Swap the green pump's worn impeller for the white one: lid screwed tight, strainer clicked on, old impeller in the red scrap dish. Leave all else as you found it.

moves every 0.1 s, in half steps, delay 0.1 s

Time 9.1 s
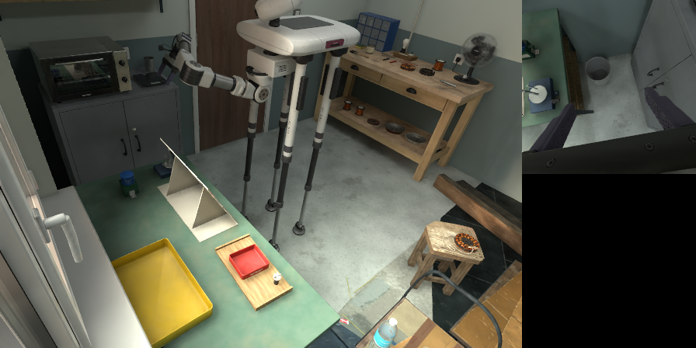C537 R381675667451582471437489577096e438635596

R449552395491476505500
R456552393491476505500e516530461
R460552392491478507497e518530461
R464552388491478507500
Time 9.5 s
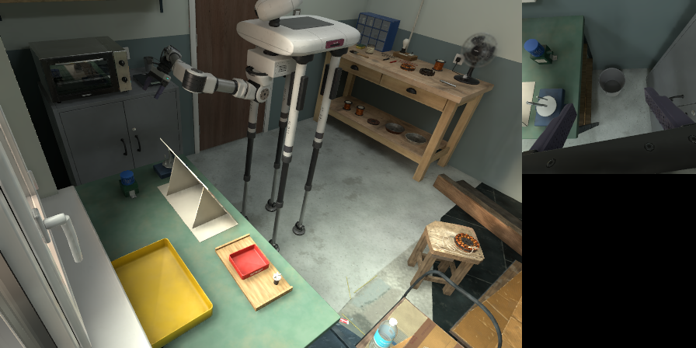C537 R370686644454578458425490565096e442641588

R468550389489478505495
R474552387490480503500
R476552385489480505500
R482552386489482505500
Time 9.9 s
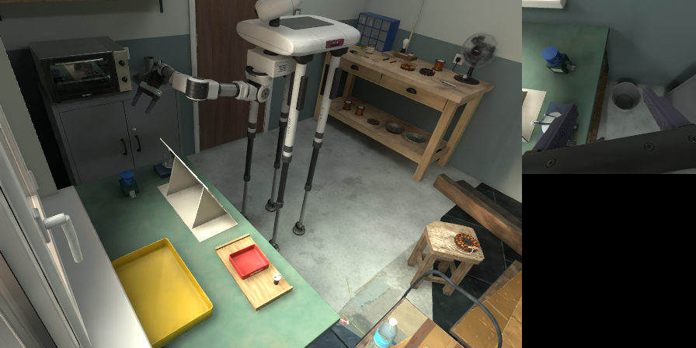C537 R364697620459573446416492553091e446646581

R488552386488482503500
R493552385488482503500
R495554385488482503496
R501554386488484501500
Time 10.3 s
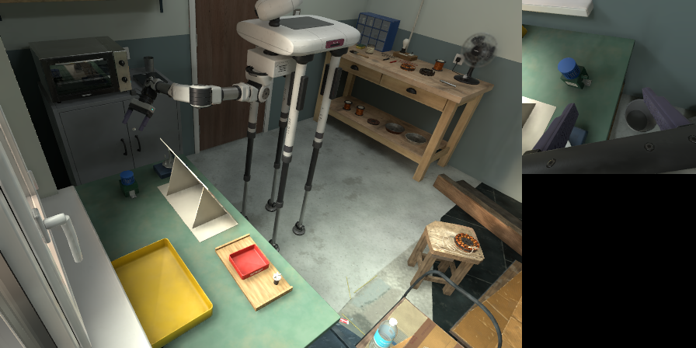C537 R361709595465567435409493542091e450651576

R507552386486484501495
R511554386486486501500
R512554389486486501500
R518552393488488499500
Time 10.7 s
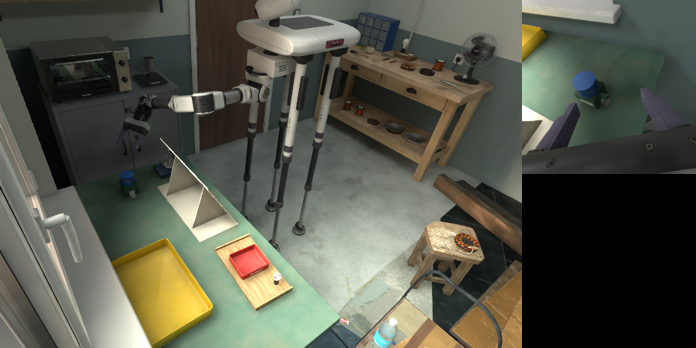C537 R362720570473560425405497531086e454657572

R519548403488488499500
R517536427490492499500
R512524453494494499500
R506512478
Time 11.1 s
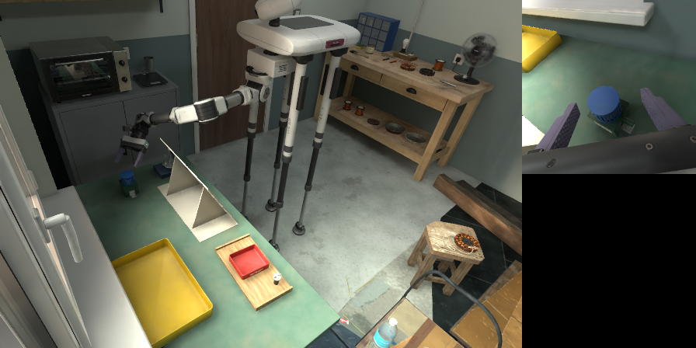C537 R366729551480554418403500524086e456662570

R503504494
hold
hold
R501518490500500500491
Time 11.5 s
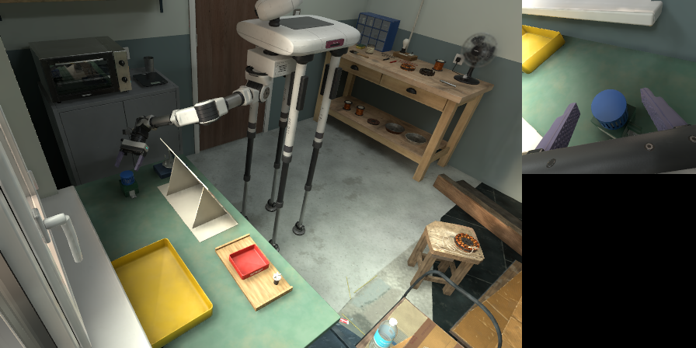C537 R367730550480554418403500523086e456663570

R502538482500500500486
R502544482
R499538486500500500486e493514505
R499532490e493514505
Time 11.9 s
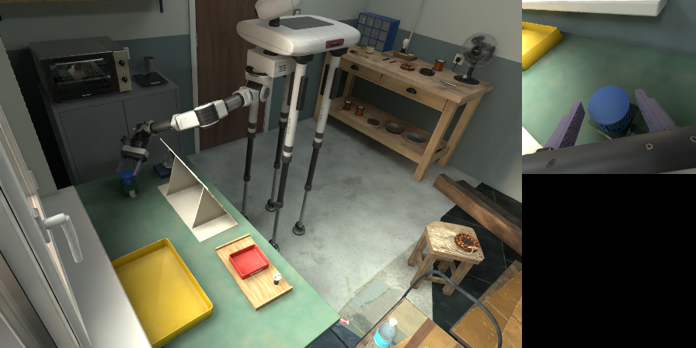C537 R367739546481554418403500523068e456667570

R499526494
R500518498
hold
hold
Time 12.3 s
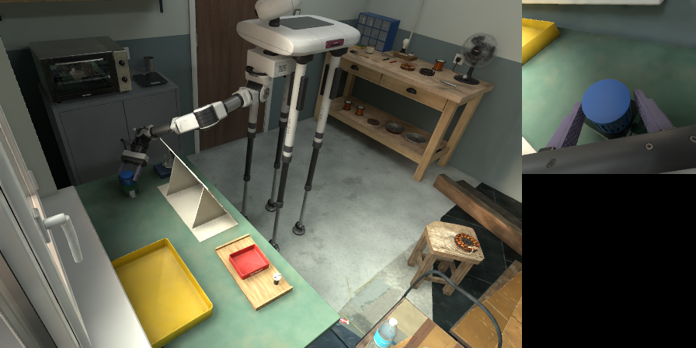C537 R367742545480554418403500523068e455669571

R500498500500500500477
hold
R500500500
hold
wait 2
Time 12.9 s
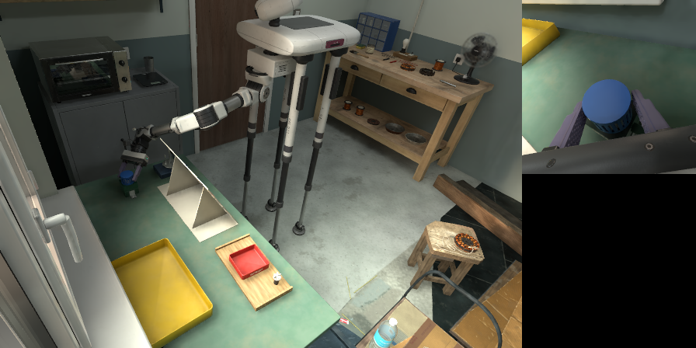C537 R367742545480554418403500523056e455669571

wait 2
R500490500
R500480500
R500468500
R500468500
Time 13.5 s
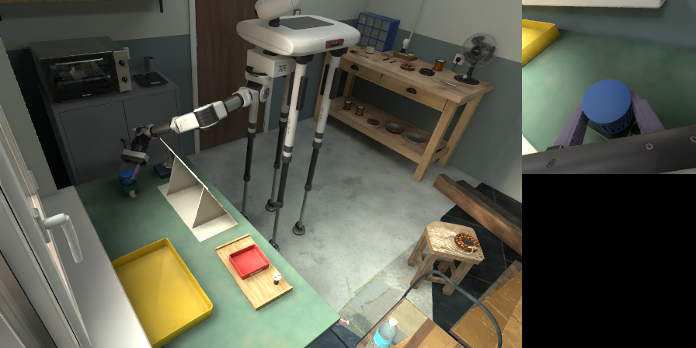C537 R367739545480554418403500523056e456667570

R498462500
R500456500
R500470500
hold
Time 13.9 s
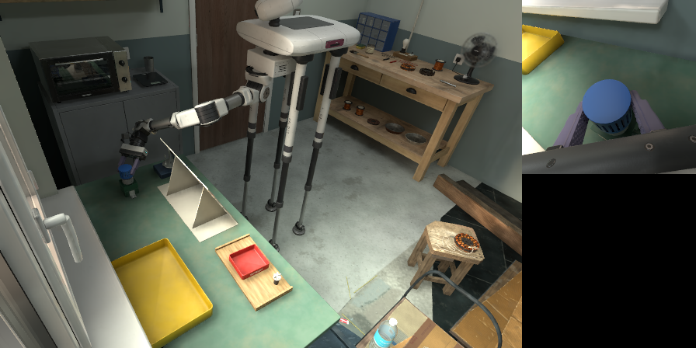C537 R366731545480554418403500523056e457662569

hold
R500500500
R496498502498502500500
R465498511500510500500
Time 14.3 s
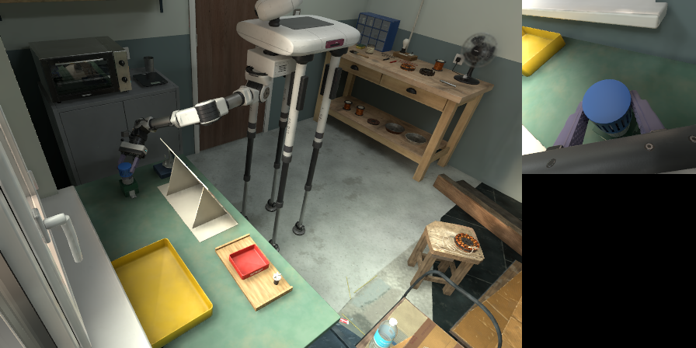C537 R366731545480554418403500523056e457662569

R428502519500518500500
R403526525500526500500
R395556526500532500500
R399584523500536500500
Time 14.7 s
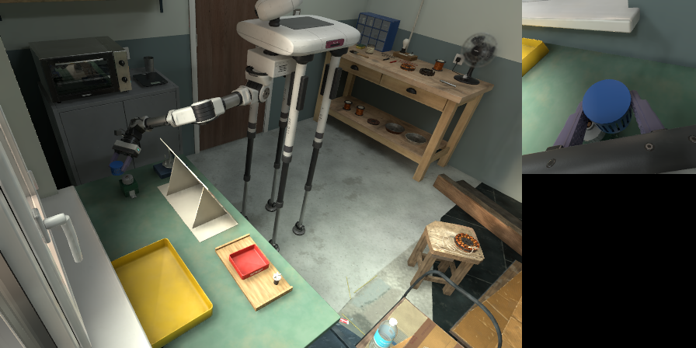C537 R350734549469554421407500537056e448668577

R410594520500536502500
R436588514500530502500
R463574511500524502500
R484548504
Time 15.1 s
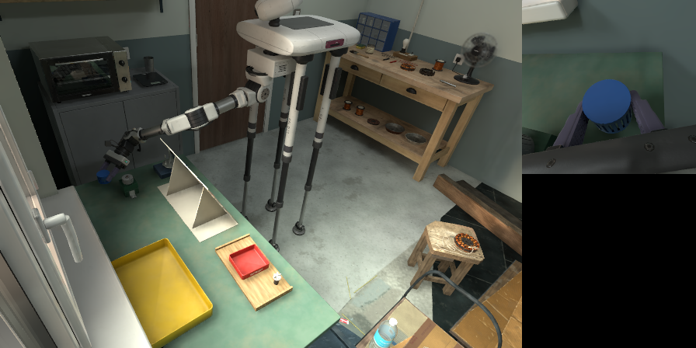C537 R334752553452553430418500557056e442682585

R494528501
Re495498508
hold
hold
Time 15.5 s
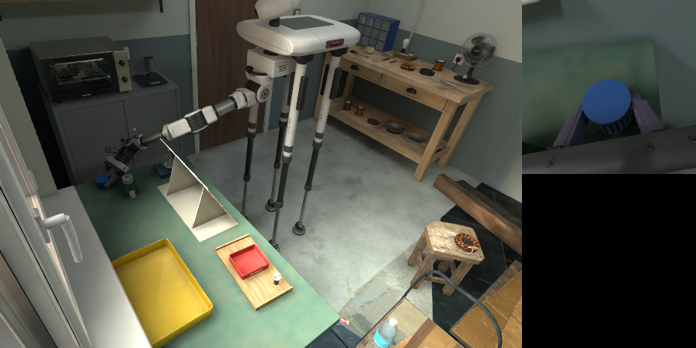C537 R333758553449553432420500560056e441683587

hold
R500502500500500500514
hold
hold
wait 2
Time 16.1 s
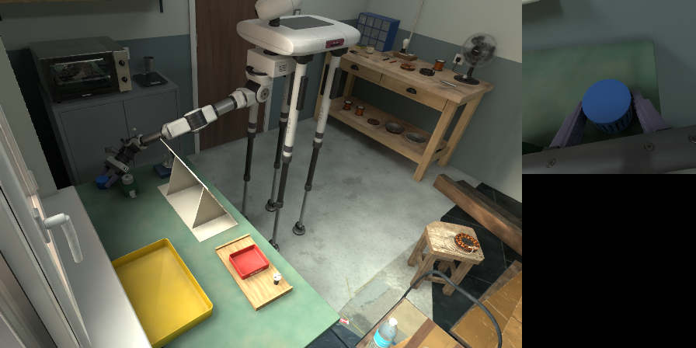C537 R333758553449553432420500560070e441683587

hold
R500494500
R500466500
R504438500505502494500
R518430502522510474500
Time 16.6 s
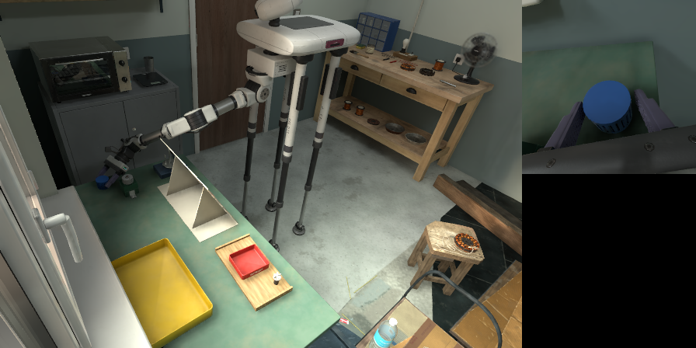C537 R333753553449554432420500560070e443678584

R534438505542518454500
R553446509556524443500
R571454515560526439500
R575462513558530441500
